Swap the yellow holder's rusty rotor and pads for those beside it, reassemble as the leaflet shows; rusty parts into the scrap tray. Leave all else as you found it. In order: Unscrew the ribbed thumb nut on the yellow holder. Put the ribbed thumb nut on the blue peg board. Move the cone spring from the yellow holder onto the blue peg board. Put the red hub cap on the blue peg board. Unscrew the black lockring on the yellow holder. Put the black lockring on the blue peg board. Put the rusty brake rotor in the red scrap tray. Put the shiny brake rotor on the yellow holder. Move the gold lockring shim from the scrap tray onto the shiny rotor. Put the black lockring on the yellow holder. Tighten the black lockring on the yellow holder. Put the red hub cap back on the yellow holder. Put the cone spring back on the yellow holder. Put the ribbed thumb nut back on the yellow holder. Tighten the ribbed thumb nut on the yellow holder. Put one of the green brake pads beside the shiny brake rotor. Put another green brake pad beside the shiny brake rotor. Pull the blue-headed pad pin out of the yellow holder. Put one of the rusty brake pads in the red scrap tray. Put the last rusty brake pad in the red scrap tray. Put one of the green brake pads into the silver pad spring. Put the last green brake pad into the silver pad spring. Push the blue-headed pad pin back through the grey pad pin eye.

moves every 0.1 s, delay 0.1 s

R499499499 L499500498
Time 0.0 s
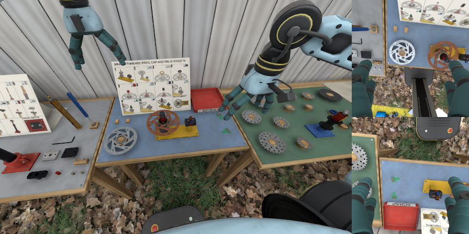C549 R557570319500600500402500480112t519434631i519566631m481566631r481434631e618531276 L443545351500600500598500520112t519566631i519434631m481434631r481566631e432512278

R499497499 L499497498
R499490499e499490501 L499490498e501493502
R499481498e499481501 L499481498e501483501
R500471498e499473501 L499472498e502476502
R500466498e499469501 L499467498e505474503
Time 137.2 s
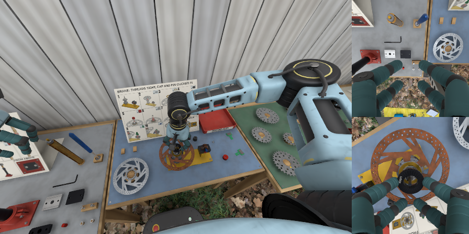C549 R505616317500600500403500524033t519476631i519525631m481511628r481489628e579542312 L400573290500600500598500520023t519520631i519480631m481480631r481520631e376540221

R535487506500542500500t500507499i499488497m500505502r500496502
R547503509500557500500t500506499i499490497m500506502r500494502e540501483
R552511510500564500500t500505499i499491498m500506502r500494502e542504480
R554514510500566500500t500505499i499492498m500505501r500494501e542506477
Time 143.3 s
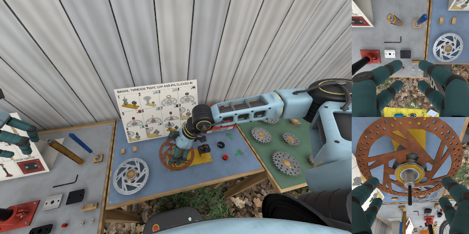C549 R500624312457590495509499400094t519445631i519555631m481556631r481445631e596550305 L400573291500600500598500520023t519520631i519480631m481480631r481520631e376540221

hold
hold
R501506500
R501511500
R501513500
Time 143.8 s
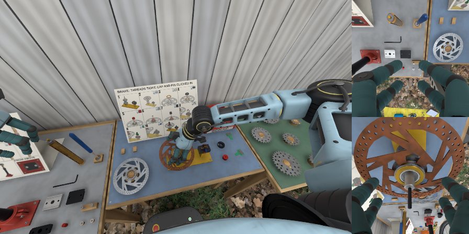C549 R500625312456590496509500400094t519445631i519555631m481556631r481445631e596550305 L400573291500600500598500520023t519520631i519480631m481480631r481520631e376540221

R500511499
R500507499
hold
hold
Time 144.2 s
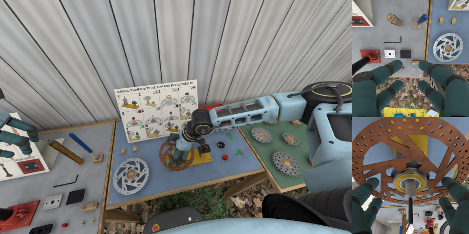C549 R500628312456590496509499400094t519445631i519555631m481556631r481445631e595552305 L400573291500600500598500520023t519520631i519480631m481480631r481520631e376540221

hold
hold
R501500499501502500500t500506500i500494500m500490500r500505500
R501500499501504500500
R501499500500506500500t500506500i500494500m500495500r500505500
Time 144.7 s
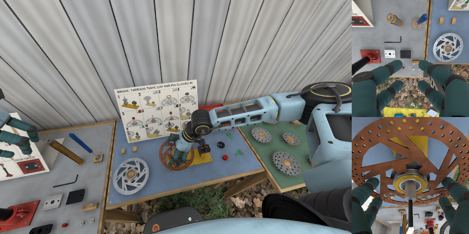C549 R500629312456590496509500400092t519446631i519554631m481554631r481445631e595552306 L400573291500600500598500520023t519520631i519480631m481480631r481520631e376540221

R500499500500507500500t500501500i500499500m500496500r500505500
R500499500500507500500m500497500r500506500
R501500500500506500500t500507501i500490501m500491500r500509501
R501500499500505501500t500520500i500471499m500474498r500526499
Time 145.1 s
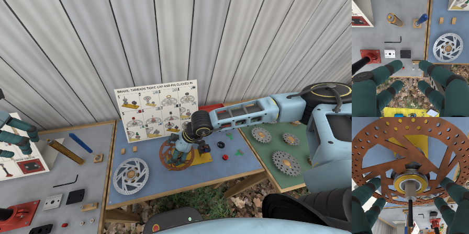C549 R500629312456590499502500400086t519449631i519551631m481547631r481452631e595553305 L400573291500600500598500520023t519520631i519480631m481480631r481520631e376540221

Rt500532497i500454493m500459491r500541493
Ri500455492m500463491r500537492
R501498499500500500500t500522499i500465496m500486497r500514497
R501496499t500514500i500477499m500512504r500488503
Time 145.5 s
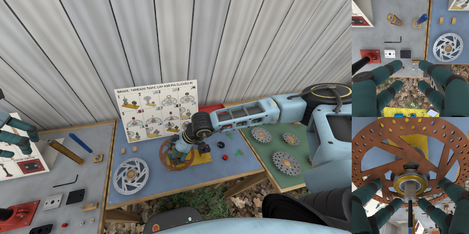C549 R500629312456590501498500400078t519454631i519548631m481513627r481485628e596553305 L400573291500600500598500520023t519520631i519480631m481480631r481520631e376540221

R501492499t500510501i500483500m500524507r500476506
R501487499t500507500i500488500m500524505r500476504
R501481499t500505500i500491500m500519502r500481502
R501475499t500504501i500494501m500514501r500486501
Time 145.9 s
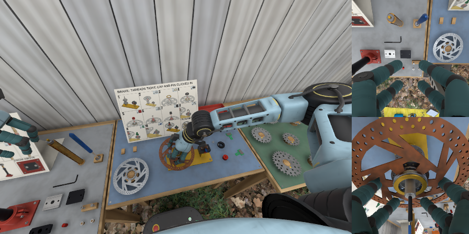C549 R500627312456590501498500400080t519452631i519548631m481527631r481471631e596552305 L400573291500600500598500520023t519520631i519480631m481480631r481520631e376540221

R501470499t500503500i500496500m500510500r500489500e503486497
R500468499t500502501i500497501m500507500r500492500e504485497
R500469499t500504501i500494501m500503500r500497500e504485497
R501477499t500508501i500488501m500495500r500505500
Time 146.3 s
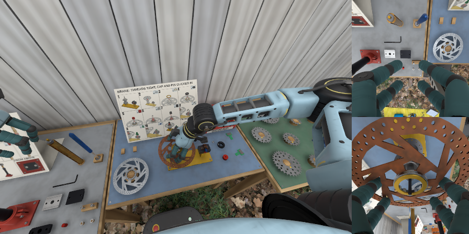C549 R500618312456590501498500400082t519452631i519549631m481541632r481457632e598548304 L400573291500600500598500520023t519520631i519480631m481480631r481520631e376540221

R501486499t500514500i500478500m500485499r500515499
Rt500522498i500465496m500472495r500528496
Rt500524497i500461494m500472494r500528495
Rt500517499i500472498m500490498r500507499
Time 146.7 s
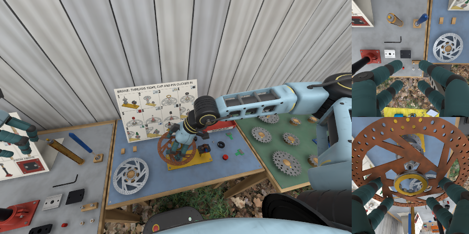C549 R500612312456590501498500400079t519453631i519549632m481530631r481468631e598545303 L400573291500600500598500520023t519520631i519480631m481480631r481520631e376540221

Rt500511500i500480500m500508502r500492502
R506496505500503500500t499504500i500487500m500521504r500483502
R515489516500508499500t499503501i500490501m500521503r500483502
R527487529499514499500t500502500i500493500m500517501r500485500
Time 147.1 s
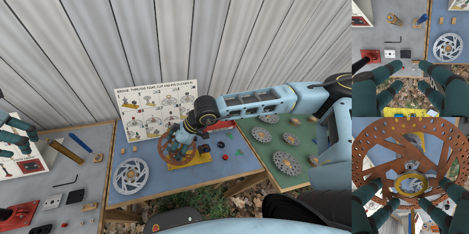C549 R500612312456590501497500400079t519454631i519549631m481524630r481472631e599545303 L400573291500600500598500520023t519520631i519480631m481480631r481520631e376540221

R537492540499519498500t500502500i500495500m500511500r500488500
R543499546498522498500t500501500i500497500m500508500r500491500
R546504549498524498500i500498500m500506500r500494500
R547506550498524498500t500503500i500495500m500500501r500504500
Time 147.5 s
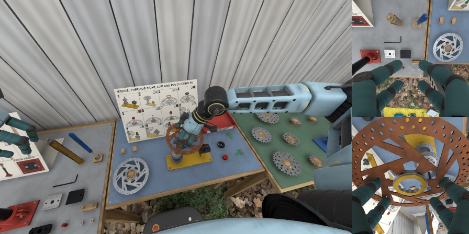C549 R510609324458590507479499402081t519451631i519549631m481541631r481458632e605545298 L400573291500600500598500520023t519520631i519480631m481480631r481520631e376540221

R547507551498525498500t500507501i500489501m500492500r500514500e512502488
R547507551498525498500t500516500i500478499m500481498r500518499e510500490
R547506551498525498500t500521500i500470498m500476497r500519498
R547506551498525498500t500515500i500477499m500487498r500503500
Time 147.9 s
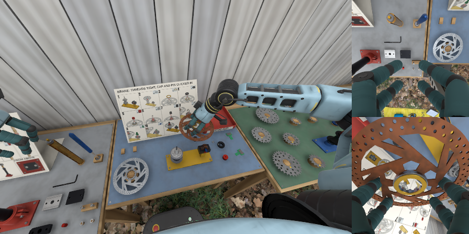C549 R525612340462591515454496411080t519452631i519548631m481537632r481466632e610547293 L400573291500600500598500520023t519520631i519480631m481480631r481520631e376540221

R548506551499525497500t500510500i500484500m500502500r500497500
R548507551499525497500t500507500i500489500m500511501r500488501
R547507551499525497500t500505501i500492501m500514502r500487501
R547506551498525498500t499503501i500494501m500512501r500487501
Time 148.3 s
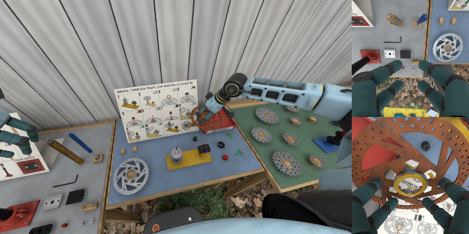C549 R540614357470593522432495427080t519452631i519548631m481529631r481471631e611548292 L400573291500600500598500520023t519520631i519480631m481480631r481520631e376540221

R546506552498525498500t499502500i500496500m500509500r500489500
R544510550499524498500t499501500i501497500m500507500r500492500e483501517
R541517546499522497500t500504500i501494500m500500499r500503500
R533528536500518498500t500510500i500487500m500491499r500515499
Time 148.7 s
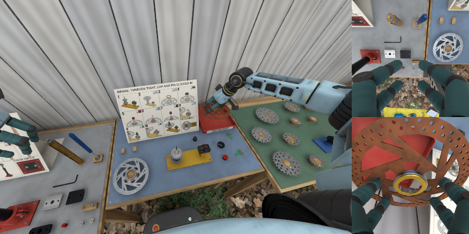C549 R555617373478594527415495448082t518451631i519549631m481541632r481457632e608548296 L400573290500600500598500520023t519520631i519480631m481480631r481520631e376540221

R522540524500512498500t500516500i500477500m500480498r500526497
R513548513t500519499i500472498m500478497r500525496
R506552505501503499500t500514500i500479499m500491499r500504499
R502544501t500509500i500485500m500505501r500489501
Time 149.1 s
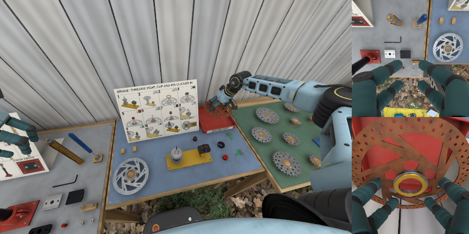C549 R564628383484595528408495462079t518453631i519548631m481527630r481477630e602552300 L400573290500600500598500520023t519520631i519480631m481480631r481520631e376540221

R500528499t500506501i500489501m500511502r500484502
R499513498t500504501i500492501m500514502r500484502
Rt500502501i500495501m500511501r500486501
R500501498t500501500i500497500m500509500r500489500
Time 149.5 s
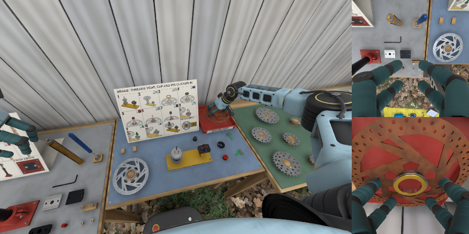C549 R565639384484594529407496463080t519452631i519548631m481534632r481466632e599556302 L400573290500600500598500520023t519520631i519480631m481480631r481520631e376540221

Ri500498500m500506499r500492499
R500501499t500503500i500492500m500498499r500508499
R500508498503500500500t500511500i500483500m500486499r500523498
R499517498505500501500t500520499i500472498m500474496r500535493
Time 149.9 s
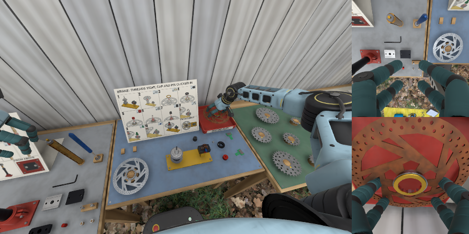C549 R565639384484594529407496463082t519451631i519549631m481542632r481457631e599557302 L400573290500600500598500520023t519520631i519480631m481480631r481520631e376540221

R500523497507500501500i500474499m500479497r500523496
R499524497507500501500t500514501i500479500m500495500r500497501
R500521497t500508500i500485500m500508501r500485502
R500515498503500501500t500506501i500489501m500512502r500481503
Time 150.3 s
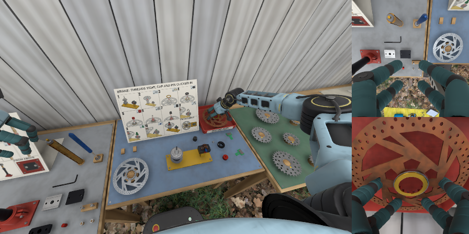C549 R564646383484592535407498463079t519454631i519549631m481525630r481478630e600559302 L400573290500600500598500520023t519520631i519480631m481480631r481520631e376540221

Rt500504501i500492501m500514501r500483502
R500503499t499503500i500495500m500511500r500487500
Rt499501500i501496500m500508499r500491499
Rt499500500i501497500m500506499r500497499
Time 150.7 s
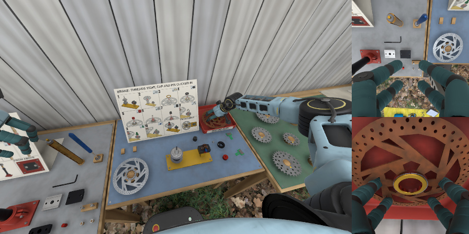C549 R564650383483591537407498463081t519452631i519549631m481538632r481461632e600561302 L400573290500600500598500520023t519520631i519480631m481480631r481520631e376540221

Rt500503501i501492501m500499500r500508500
R501500499500500500500t500508500i500488500m500491500r500516499
Rt500513500i500483500m500485499r500521498
Ri500483500m500487499r500513498
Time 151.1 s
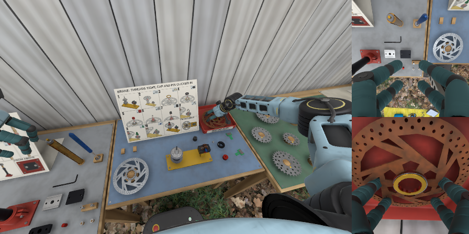C549 R564650384484591538407498463081t518451631i519548631m481540631r481463632e599561302 L400573291500600500598500520023t519520631i519480631m481480631r481520631e376540221

R500500499t500506501i500492501m500498500r500501500
Rt500499500i500501500m500509500r500489501
Rt500497500i500503500m500513500r500486501
Rt500495500i500504500m500512500r500487501
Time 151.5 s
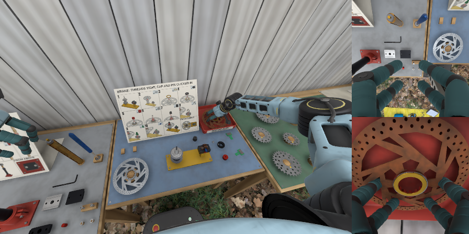C549 R564650383484591538407499463081t518452631i519549631m481532631r481472631e599561302 L400573290500600500598500520023t519520631i519480631m481480631r481520631e376540221

Rt500490500i500509500m500519500r500479500
Rt501489500i500510500r500481500
Rt501490500i500504500
Ri500499500
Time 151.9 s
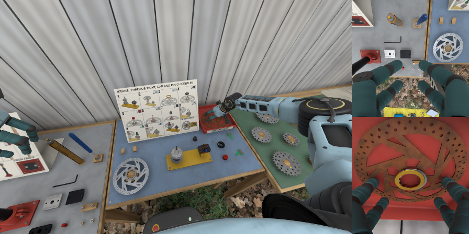C549 R564650383484591537407498463097t518443631i519556631m481550631r481452632e599561302 L400573290500600500598500520023t519520631i519480631m481480631r481520631e376540221

R500492499
R501479499t500503500
R501463499e510481495
R501450499t500505500
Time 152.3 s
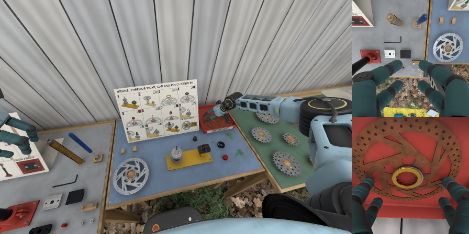C549 R564648383483591537407498463101t519438631i519555631m481555631r481445631e600560301 L400573290500600500598500520023t519520631i519480631m481480631r481520631e376540221

R495440495500499500500t500504500
R486434489500496500500t500509502i500485502m500484502r500516502
R472442478500491500500t500502500i500500499m500501500r500500499
R456461465500485500500t500507501i500489501m500489501r500511501
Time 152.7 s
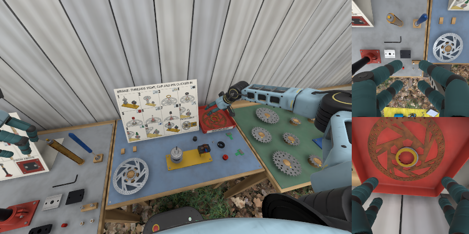C549 R563631382483591538407499462092t519445632i519553632m481553631r481447632e605552298 L400573290500600500598500520023t519520631i519480631m481480631r481520631e376540221

R443480454500481500500t500497499i500507499m500507499r500493499
R435492448500479501500e498493501
R433497446500478501500t500496499i500507499
R432499445500478501500r500496499
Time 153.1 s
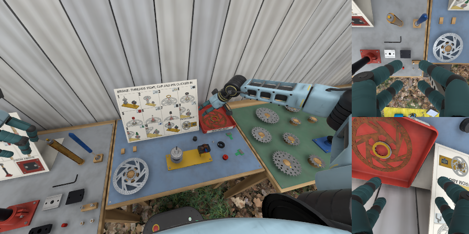C549 R547621370477591535415499447089t519447632i519551632m481551632r481449632e608549296 L400573291500600500598500520023t519520631i519480631m481480631r481520631e376540221

R432500445500478501500
R431499445500477501500
R431500444500477501500
R431500444500477501500e468497523
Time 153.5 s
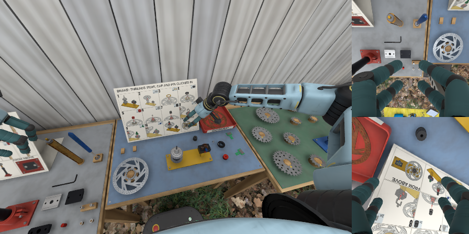C549 R525620354469591529431499428094t519445631i519555631m481555631r481445631e604547299 L400572291500600500598500520023t519520631i519480631m481480631r481520631e376539222

R432500445500477501500
R432499445500478501500
R432500445500478501500
R432500445500478501500e447500523
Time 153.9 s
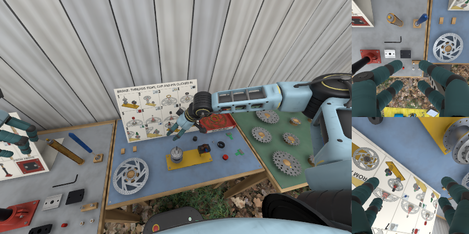C549 R503621337463590521450500413094t519445631i519555631m481555631r481445631e594547306 L400573291500600500598500520023t519520631i519480631m481480631r481520631e376540221

R432499445500477501500
R432499445500477501500
R432499444500478501500
R432499445500478501500e434506508
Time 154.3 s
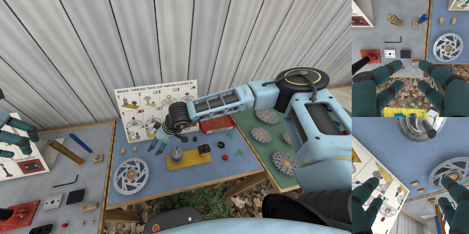C549 R481622320459590512473500404094t519445631i519555631m481555631r481445631e576548313 L400573291500600500598500520023t519520631i519480631m481480631r481520631e376540221

R432501445500478502500e432508503
R433504446500478502500e430510498
R443516453500481502500e439517493
R459534466500487501500e452525491
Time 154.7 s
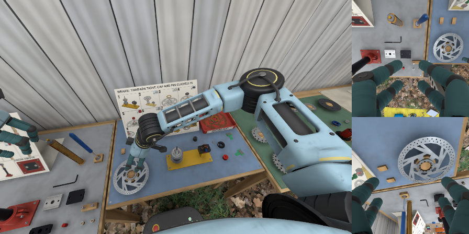C549 R459622303457590501497500400094t519445631i519555631m481555631r481445631e555550315 L400573291500600500598500520023t519520631i519480631m481480631r481520631e376540221

R477548480500492501500e467531491
R490554490e479531492
R497545496
R501529498
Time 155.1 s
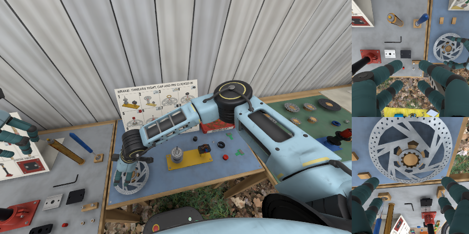C549 R448635294457590496509500400094t519445631i519555631m481555631r481445631e542558313 L401573291500600500598500520023t519520631i519480631m481480631r481520631e376540222

hold
hold
hold
R501500500
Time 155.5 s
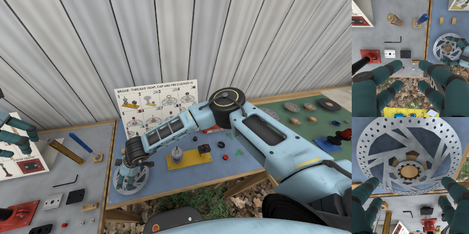C549 R448642294457590496509500400094t519445631i519555631m481555631r481445631e540562312 L401573291500600500598500520023t519520631i519480631m481480631r481520631e376540222

R501501500
R501508500
R501516500
R500519500
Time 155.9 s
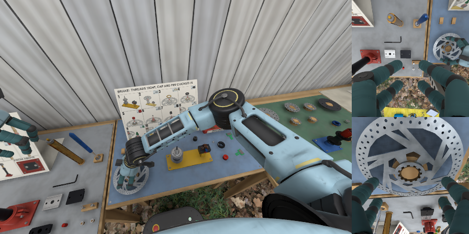C549 R448643294457590496509500400094t519445631i519555631m481555631r481445631e540562312 L401573291500600500598500520023t519520631i519480631m481480631r481520631e376540222

R499517499
hold
R500505499
hold
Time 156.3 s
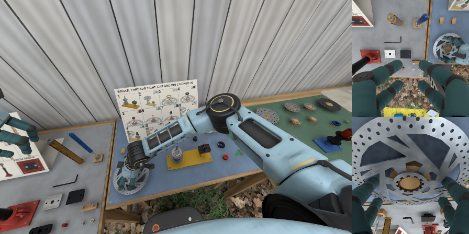C549 R447648294457590496509500400094t519445631i519555631m481555631r481445631e539566311 L401573291500600500598500520023t519520631i519480631m481480631r481520631e376540222

hold
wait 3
R501499499500502500500t500510500i500490500m500490500r500505500
R501499500500504500500
R501499500500506500500t500504500i500496500m500496500r500505500
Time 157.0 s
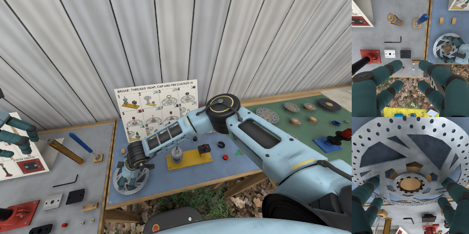C549 R447648294457590496508500400087t519449631i519552631m481551632r481447631e539566311 L401573291500600500598500520023t519520631i519480631m481480631r481520631e376540222

R501499500500507500500t500497500i500502500m500496500r500505500
R501499499500507500500r500505500
R501500499500507501500t500506500i500491501m500493500r500508501
R501500499t500520500i500471499m500475498r500525499
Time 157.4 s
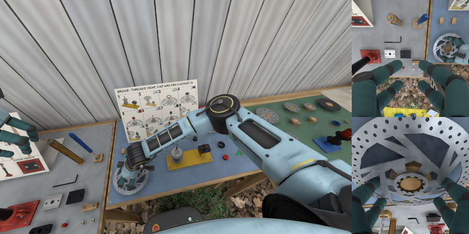C549 R447648295457590499501500400088t519448631i519552631m481546631r481452631e539566311 L401573291500600500598500520023t519520631i519480631m481480631r481520631e376540222

Rt500531497i500455493m500459492r500541493
Rt500532496i500453490m500460489r500540490
Rt500524498i500463495m500482495r500519496
R501496499t500514500i500473498m500509503r500497501
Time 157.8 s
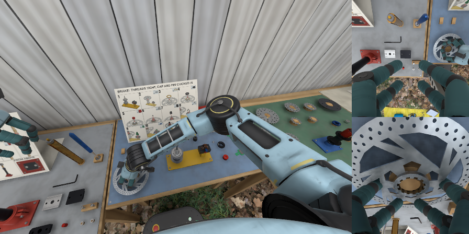C549 R447649295456590501498500400077t519456631i519548631m481509625r481481629e539567311 L401573291500600500598500520023t519520631i519480631m481480631r481520631e376540222

R501493499t500508500i500481500m500524507r500488502
R502490499t500504501i500487501m500526507r500483503
R502488500t499503501i500491501m500521503r500483502
R501484500t499502501i500494501m500515501r500486501
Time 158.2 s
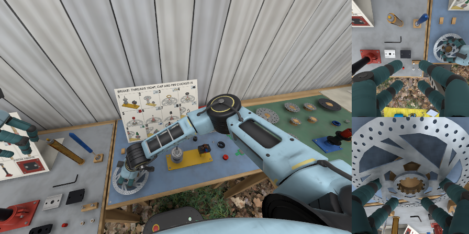C549 R447647295456590501498500400079t519453631i519548631m481528631r481471631e540566311 L401573291500600500598500520023t519520631i519480631m481480631r481520631e376540222

R501480499t499502500i500497500m500511500r500488500e500486503
R501483499t500501500i500499500m500508500r500491500e499488502
Rt500502500i500497500m500504500r500499500
Rt500506501i500491501m500495500r500510500
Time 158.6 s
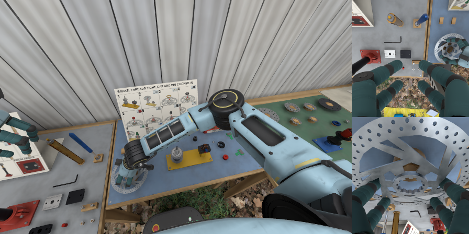C549 R448642295456590501498500400082t518451631i519549631m481541632r481458632e540563312 L401573291500600500598500520023t519520631i519480631m481480631r481520631e376540222

Rt500513500i500480500m500484498r500522497
Rt500521499i500468497m500472495r500531494
Rt500518499i500472498m500481497r500518497
Rt500512500i500480500m500497500r500497501
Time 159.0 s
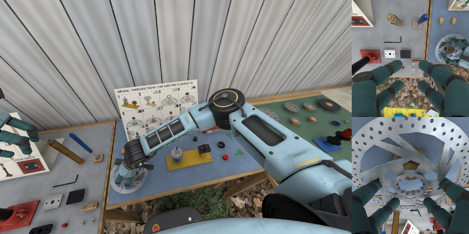C549 R447641295456590501498500400078t518454631i519548631m481525630r481479630e540562312 L401573291500600500598500520023t519520631i519480631m481480631r481520631e376540221

Rt500507500i500486500m500510502r500486502
Rt500505500i500490500m500515502r500482502
R502499500t500502500i500493500m500514501r500484501
Rt500501500i500497500m500511500r500486500
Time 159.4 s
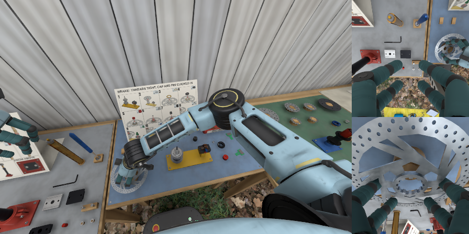C549 R447641295456590501498500400079t519452631i519548631m481533632r481469631e540562312 L401573291500600500598500520023t519520631i519480631m481480631r481520631e376540221

Rt500500501i500498500m500508500r500489500
Rt500500501i500499501m500507500r500492500
Ri500499500r500497500
Rt500507500i500493501m500497500r500503500
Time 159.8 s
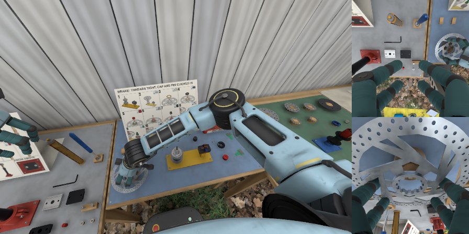C549 R448641295456590501498500400082t519450631i519548631m481542632r481456632e541562312 L401573291500600500598500520023t519520631i519480631m481480631r481520631e376540221

R501487499t500517500i500478499m500481498r500519499
R501466499t500528497i500461494m500464493r500535494
R504446500t500529497i500456492m500464491r500534493
R509436501t500521499i500466497m500485497r500509499
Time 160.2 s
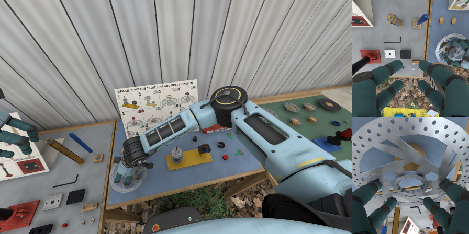C549 R448636295456590501498500400077t519454631i519547631m481523630r481477630e541560312 L401573291500600500598500520023t519520631i519480631m481480631r481520631e376540221

R521439505t499513500i500478499m500505501r500490502e525465507 Le500500500
R536449511t499508500i500485500m500512502r500483502
R550463516t499505501i500489501m500516502r500480503
R560475519t500503500i500493500m500515501r500485501
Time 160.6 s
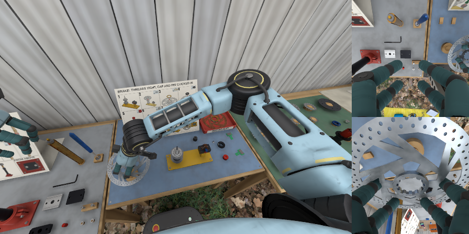C549 R455617297455589501497500400078t519453631i519548631m481526631r481472631e549550315 L401573291500600500598500520023t519520631i519480631m481480631r481520631e377540222

R565484521500499499500t500502501i500496501m500512501r500488501
R567489521t500501500i500498500m500509500r500491499e570492492
R568491521t499500500i500499500m500507499r500493499e570492485
R568491521499499499500i500496500m500502500r500502500e572494479
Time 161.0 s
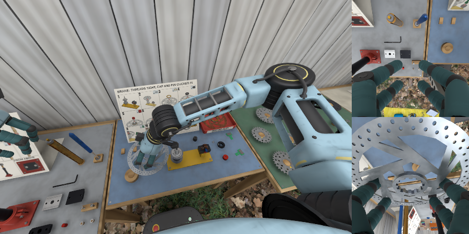C549 R475612304455589501498500400081t519451631i519548631m481540632r481458632e570546314 L400573290500600500598500520023t519520631i519480631m481480631r481520631e376540221

R565495520t500507501i500489501m500492500r500515500
R560500519499499500500t500515500i500479500m500480498r500527497
R548512514t500521499i500472498m500474496r500530494
R531526509t500516500i500477499m500486498r500509499
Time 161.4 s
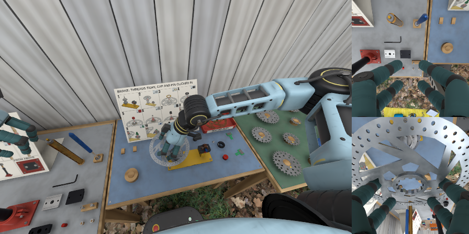C549 R494610310455589500499500400079t519452631i519547632m481532631r481473631e592545307 L400573291500600500598500520023t519520631i519480631m481480631r481520631e376540221

R515536504t500517499i500477498m500495499r500498500
R505541501t500513500i500482499m500505501r500491501
R502534499t500511500i500485499m500509501r500488501
R502522498t500508500i500488500m500511501r500488501
